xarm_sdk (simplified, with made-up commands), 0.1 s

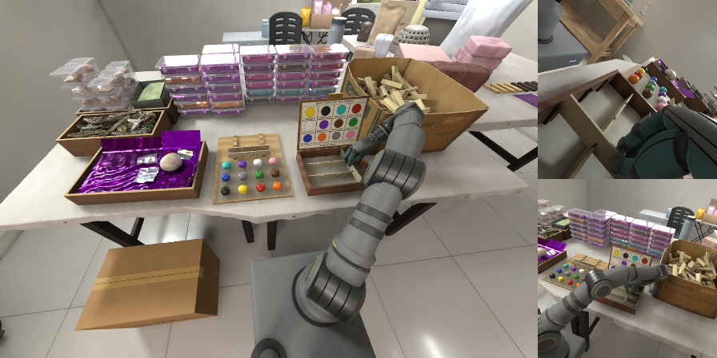R 427 -214 46, -3 13 -99, -1 99 13, 0, tips 13 35 103, 19 44 105, 5 44 105. Base. Camera 15 147 525, 62 -9 -78, -14 -99 0
arm.set_servo_cartesian([427.3, -214.0, 45.8, 172.5, -1.8, -179.4])
arm.set_gripper_position(0)
arm.move_thumb(12.5, 34.8, 103.4)
arm.move_index(19.1, 43.8, 104.8)
arm.move_middle(4.9, 43.7, 104.7)
base.move(0.0, 0.0, 0.0)

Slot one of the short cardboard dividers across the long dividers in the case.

arm.set_servo_cartesian([426.7, -214.0, 39.9, 172.5, -1.7, -179.3])
arm.move_thumb(18.7, 70.3, 79.6)
arm.move_index(15.1, 24.5, 93.8)
arm.move_middle(3.6, 25.5, 92.2)
